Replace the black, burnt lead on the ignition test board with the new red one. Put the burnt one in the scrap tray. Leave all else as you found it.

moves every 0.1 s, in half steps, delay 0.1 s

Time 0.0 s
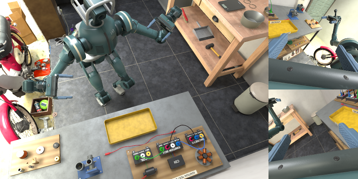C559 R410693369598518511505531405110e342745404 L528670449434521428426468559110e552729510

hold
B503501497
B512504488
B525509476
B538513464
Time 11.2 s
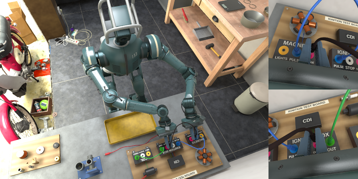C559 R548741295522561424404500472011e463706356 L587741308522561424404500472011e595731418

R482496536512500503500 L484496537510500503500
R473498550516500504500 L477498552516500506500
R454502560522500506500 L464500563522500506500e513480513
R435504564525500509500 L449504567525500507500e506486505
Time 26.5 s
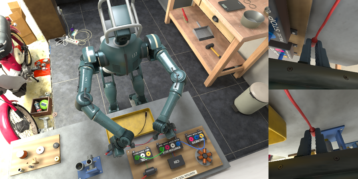C559 R458758291448583479529494405011e427694345 L562757325555583513467506594011e564694384

R521486508487504467500 L516486504470496519500
R523488508487506465500 L516488506470494519500
R525488509487508465500 L516488504470492519500
R527486509487508467500 L518488504470492521500
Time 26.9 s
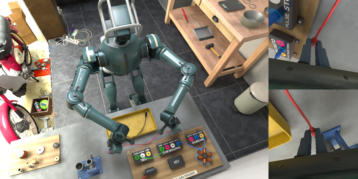C559 R462755293468590471522478405011e416691346 L565754326542591496463521590011e578690393

R529486509487508467500 L520486506470490521500
R531486511489510465500 L520486506470490521500
R533486511489512465500 L518486504470490519500
R533486511489514467500 L518484504472488519500
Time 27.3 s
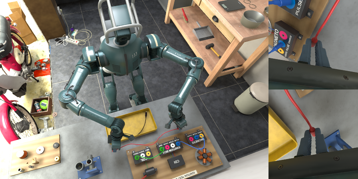C559 R469751295490593464508465407011e407691347 L569751327529593478452534581011e590689404

R533486511489514467500 L518484504474486522500
R535486511491514467500 L518486504474484522500
R537486512493516467500 L518488504474484522500
R537486512493516467500e488504503 L516486504474484522500
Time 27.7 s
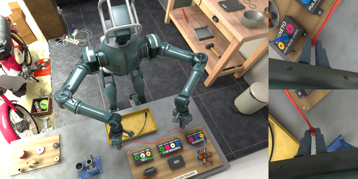C559 R476748297508590457488458410011e402692348 L573747328518590461439541567011e599692415

R537484512493518467500e488504503 L516484504476484522500
R537484512493518467500e494504501 L514486503478482522500
R539486512495520469500 L514486501478480522500e518508544
R539486512497520470500 L512486501478480524500e514504540
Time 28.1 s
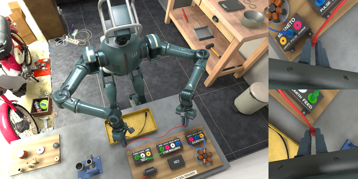C559 R484745299523583450466459416011e400693349 L577744328509584447424541551011e604695425

R539484514497520470500 L512484501480480524500e512506537
R539486512497522468500 L510486501480480524500
R539486512499522470500 L508488501482478524500
R539486512501522470500 L508488501484478525500
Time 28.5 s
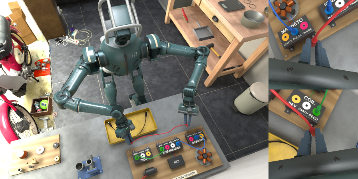C559 R492742302533576443445467424011e401696348 L579741328504576435411533533011e607696433

R537488512503524470500 L508488501484478525500
R539488512503524470500 L506488499486478525500
R539488512505524472500 L504490498488476525500
R543490512505524472500 L502490498488476523500
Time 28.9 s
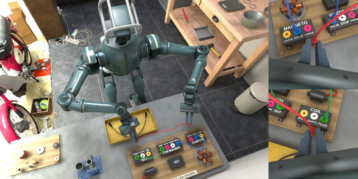C559 R501739304538569438427482435011e405699347 L581739328502568427403518514011e608699438

R549490511505524474500 L502492496488478521500
R563492510502522482500 L505492492490480517500
R577494510501522488500e591500495 L505492486495480512500
R590494509501520494500e610496501 L506496480497480506500
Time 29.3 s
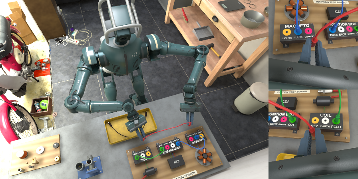C559 R511737306538564433414497448011e416702345 L582737328505562422400503496011e609700440

R598494504498520498500e621494512 L509500475500480502500
R599502494498520500500 L511504465500482500500
R596508481500518500500 L514508457500482498500
R579516472500516500500 L515514451500484498500
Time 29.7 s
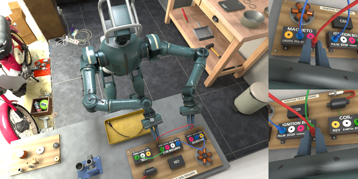C559 R532736306529563428407500462011e441702347 L583736322514562423402500482011e607700433

R564520466498512498500 L513520453500488500500
R541520470498508498500 L511522465500492500500e487504467
R520516480 L506516478e490500477
R505508488 L503508490498498500500
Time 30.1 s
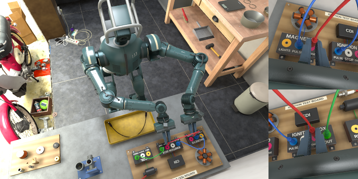C559 R546740300522563426404501472011e460704354 L586740313522562425404500472011e604702423

hold
L500500500
hold
R500500500
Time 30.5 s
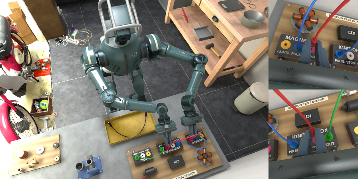C559 R547741299522563426404501472011e461705355 L586741311522562424404500472011e603702422

hold
hold
hold
hold
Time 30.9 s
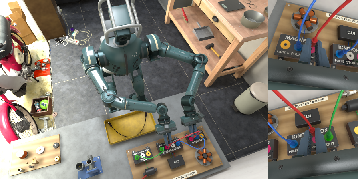C559 R547741299522563426404501472011e461705355 L586741311522562424404500472011e603702422

hold
hold
R500508500 L500506500
R500516502 L500516498
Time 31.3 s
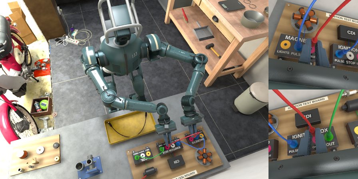C559 R547741299522563426404501472011e461705355 L586741311522562424404500472011e603702422

R502526502 L498526498
R502530502498500500500 L498530498
R500528502 L498526500498500500500
R500522502 L498522500
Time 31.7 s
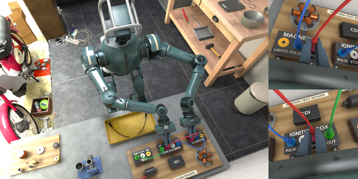C559 R547747299522562425404500472011e461707355 L586747311522561424404500472011e603704421

R500518498502500500500 L500520500502500500500
R500520498 L500522500
R500526500504500502500 L500528500504500500500
R502534500506500503500 L500534500506500503500
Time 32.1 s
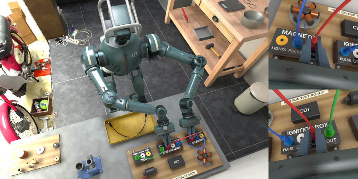C559 R547750299522562425404500472011e462709356 L586750311523561424404500472011e603706421

R502534500508500503500 L500536498508500503500
R502534500 L500536498
L502538498
hold
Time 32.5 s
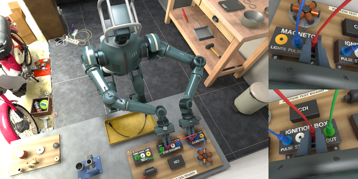C559 R547751299522562425404500472011e462710356 L586751311523561424404500471011e602707420

hold
R502530500 L502532498
R502524500508498503500 L500526500
R502514500506498503500 L500516500504500502500
R502504500502500502500 L500506500502500500500e502490502
R502496500 L500498500
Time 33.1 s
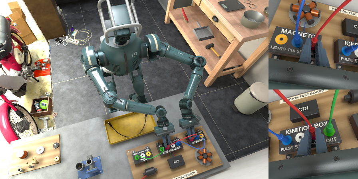C559 R547751299522563425404500472011e462710356 L586751311523561424404500471011e602707421

R502492500500500500500 L500494500500500500500
L500492500
R502490502
hold
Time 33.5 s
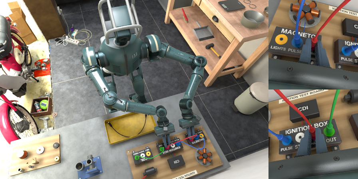C559 R547751299521563426404500472011e462710356 L586751311523561424404500471011e603705421

hold
R502494502 L500496500
R502498502498498498515 L500498500498500500515
hold
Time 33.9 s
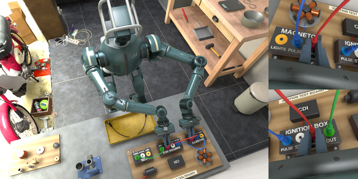C559 R547751299521563426404500472011e462710356 L586751311523562425404500471011e603705421

hold
hold
hold
R498500504 L499498506
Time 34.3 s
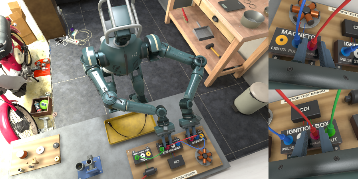C559 R547750299523563425404500471026e462710356 L586750311523561424404500471026e603705421

R495492512500502500510 L497492514500500500510
R491480525 L491482525
R488470537500500500520 L488470539500500500521
R483456553 L483456555
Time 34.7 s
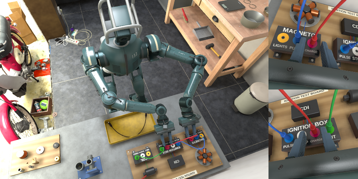C559 R546749302522563425404500472036e460709355 L585748313523561424404500471036e604705423

R480448564 L480448564
R479444566 L479446566
R480450560 L480450562
R485464547 L486464545e509482535
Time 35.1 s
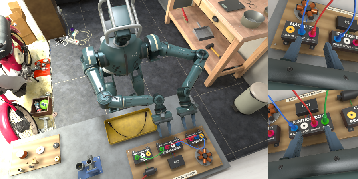C559 R542738315522562425404500472050e455703352 L581738326523561424404500471050e607702433

R491478529 L491478527
R495490512 L497492512
L500498504
hold
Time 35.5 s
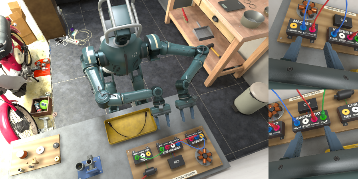C559 R540732322522563425404500472050e454700351 L579732333523561424404500472050e608699438

hold
hold
hold
hold
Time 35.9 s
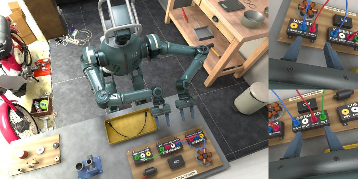C559 R540732322522563425404500472050e454700351 L579732334523561424404500471050e608699438

hold
hold
hold
hold
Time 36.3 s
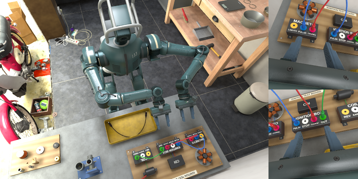C559 R540732322522563425404500472050e454700351 L579732334523561424404500471050e608699438

done
